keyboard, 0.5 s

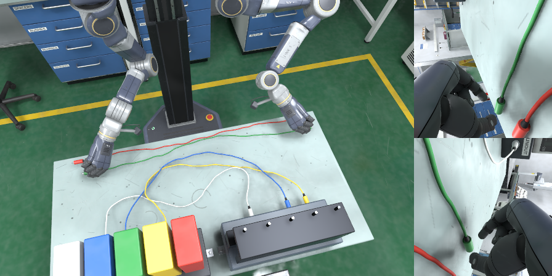R -404 913 372, -75 64 -18, 23 0 -97, 13, tips 15 27 124, 15 66 125, 6 44 74, -10 40 66, -21 39 59. L 368 909 546, 76 65 11, -14 0 99, 12, tips 15 -28 124, 15 -66 125, 7 -43 74, -10 -40 66, -21 -39 60. Base. Camera 943, 0 88 48, 100 0 0

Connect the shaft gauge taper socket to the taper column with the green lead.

R> a1 f16 s1 e1 x1 L> d1 f21 s1 q4 x1
